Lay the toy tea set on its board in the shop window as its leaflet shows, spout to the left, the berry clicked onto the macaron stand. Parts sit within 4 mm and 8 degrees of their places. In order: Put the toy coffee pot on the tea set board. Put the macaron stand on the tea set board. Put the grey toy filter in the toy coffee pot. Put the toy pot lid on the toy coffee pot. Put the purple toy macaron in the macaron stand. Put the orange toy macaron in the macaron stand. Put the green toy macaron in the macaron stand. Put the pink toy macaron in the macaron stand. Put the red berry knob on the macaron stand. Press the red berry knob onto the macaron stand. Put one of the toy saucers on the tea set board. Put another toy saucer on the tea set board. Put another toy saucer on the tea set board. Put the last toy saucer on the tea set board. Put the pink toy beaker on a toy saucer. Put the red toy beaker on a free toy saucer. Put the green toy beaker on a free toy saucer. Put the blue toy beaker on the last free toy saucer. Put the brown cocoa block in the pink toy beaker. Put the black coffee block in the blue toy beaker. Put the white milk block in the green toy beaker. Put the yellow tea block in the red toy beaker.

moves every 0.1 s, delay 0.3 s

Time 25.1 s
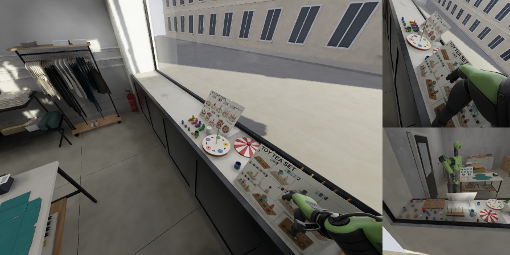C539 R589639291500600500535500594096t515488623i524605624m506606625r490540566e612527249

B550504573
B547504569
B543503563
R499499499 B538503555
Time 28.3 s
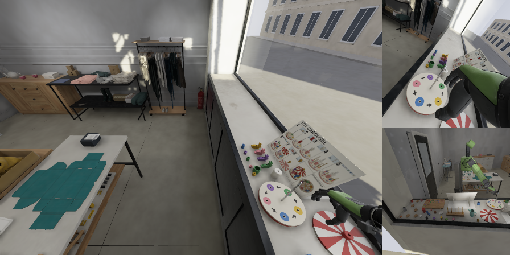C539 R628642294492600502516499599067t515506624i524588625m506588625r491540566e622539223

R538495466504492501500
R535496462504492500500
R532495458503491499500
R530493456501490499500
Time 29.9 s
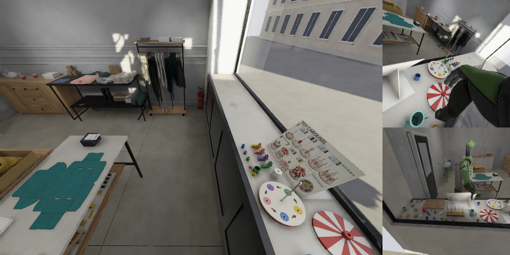C539 R674620232495600502456496590068t515505624i524588625m506588625r490540566e623555207

hold
hold
R499501500
R499505500e500505500
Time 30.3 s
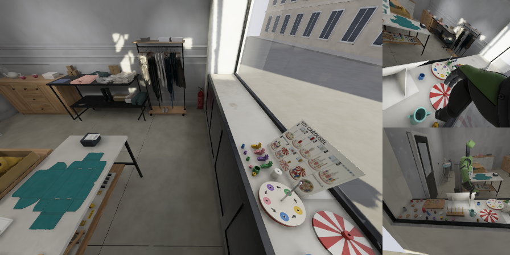C539 R674618229495600501453497588068t515505624i524588625m506588625r490540566e623555207

R500511500e500511500
R500517500e500518500
R500522500e500521500
R500527500e500523499
R500528500e500524499
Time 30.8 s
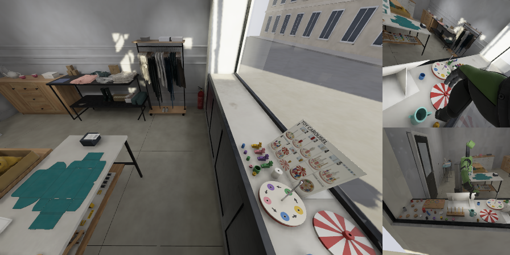C539 R674618229495600501453497588068t515505624i524588625m506588625r490540566e623555207

R500526500e500524500
R500522500e500523500
R500523500e500523500
R500523500e500523500
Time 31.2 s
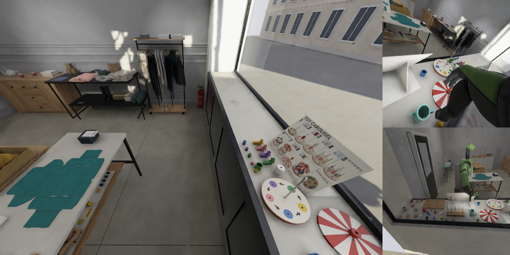C539 R674620229495600501453497588068t515505624i524588625m506588625r490540566e623557207

R500523500e500523500
R500524500e500523500
R500523501e500523500
R500523500e500523500
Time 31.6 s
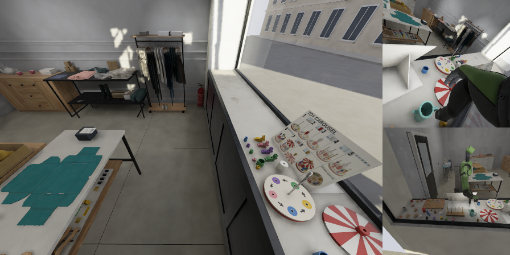C539 R674619229495600501453497588068t515505624i524588625m506588625r490540566e623555207

R501522500e500523500
R500523500e500523500
R500524500e500523500
R500523500e500523500
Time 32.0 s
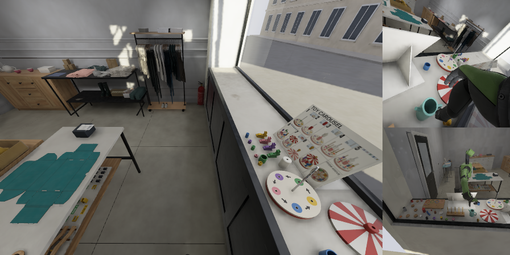C539 R674619229495600501453497588068t515505624i524588625m506588625r490540566e623555207

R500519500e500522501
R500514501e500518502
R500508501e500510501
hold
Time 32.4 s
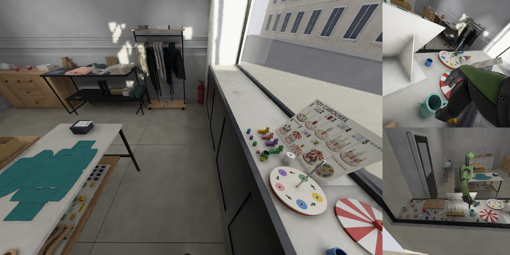C539 R674619229495600501453497588068t515505624i524588625m506588625r490540566e623555207

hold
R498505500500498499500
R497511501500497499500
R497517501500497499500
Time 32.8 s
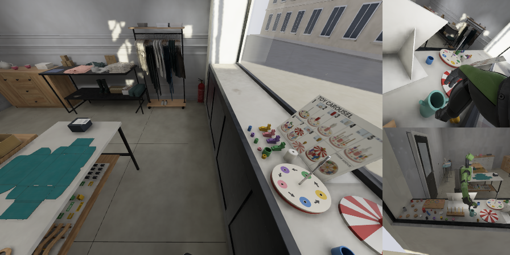C539 R674618229495600501453497588068t515505624i524588625m506588625r490540566e623555207

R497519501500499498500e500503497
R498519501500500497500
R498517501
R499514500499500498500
